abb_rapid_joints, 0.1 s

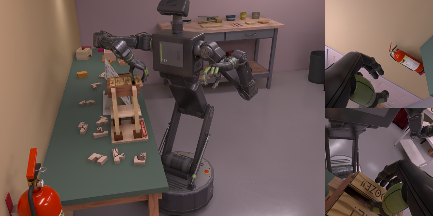R joints 103 26 -91 91 135 -90 -69, 375 -53 327, -3 -14 -99, -74 67 -7, 39, tips 15 19 125, 21 73 126, 4 72 125, -13 70 122, -28 68 109. L joints -1 49 47 128 82 -71 -29, 412 389 388, 68 0 -73, -61 55 -57, 33, tips 15 -23 124, 24 -71 125, 6 -71 125, -10 -40 66, -21 -39 59. Torso joints 455. Base. Camera 1683 933 952, -76 -48 -44, -52 85 -3
T_ROB_R: MoveAbsJ [103.4,26.4,-91.4,91.2,135.3,-89.7,-68.8], vmax, fine, tool0;
T_ROB_R: g_MoveTo 39.0;
T_ROB_R: Set_thumb [15.4,18.6,124.7];
T_ROB_R: Set_index [20.5,73.1,125.6];
T_ROB_R: Set_middle [4.5,72.0,125.4];
T_ROB_R: Set_ring [-12.5,69.7,122.1];
T_ROB_R: Set_little [-27.9,68.4,109.1];
T_ROB_L: MoveAbsJ [-0.6,49.5,46.8,128.3,82.3,-70.9,-28.7], vmax, fine, tool0;
T_ROB_L: g_MoveTo 32.8;
T_ROB_L: Set_thumb [14.7,-22.9,124.2];
T_ROB_L: Set_index [24.0,-70.8,125.0];
T_ROB_L: Set_middle [6.1,-70.8,125.4];
T_ROB_L: Set_ring [-9.7,-40.4,66.0];
T_ROB_L: Set_little [-21.4,-39.3,59.4];
Set_torso [455.2];
Set_base [0.0,0.0,0.0];

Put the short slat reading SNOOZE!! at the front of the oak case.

T_ROB_R: MoveAbsJ [106.5,24.5,-92.5,92.6,132.1,-90.3,-65.3], vmax, fine, tool0;
T_ROB_R: g_MoveTo 45.2;
T_ROB_R: Set_thumb [15.4,16.6,124.7];
T_ROB_R: Set_index [20.5,77.6,125.7];
T_ROB_R: Set_middle [4.5,76.3,125.4];
T_ROB_R: Set_ring [-12.5,76.7,122.1];
T_ROB_R: Set_little [-27.9,78.7,109.1];
T_ROB_L: g_MoveTo 33.3;
T_ROB_L: Set_thumb [14.7,-22.8,124.2];
T_ROB_L: Set_index [24.0,-71.6,125.1];
T_ROB_L: Set_middle [6.0,-71.1,125.4];
T_ROB_L: Set_little [-21.2,-39.3,58.8];
Set_base [-0.1,-0.1,0.0];
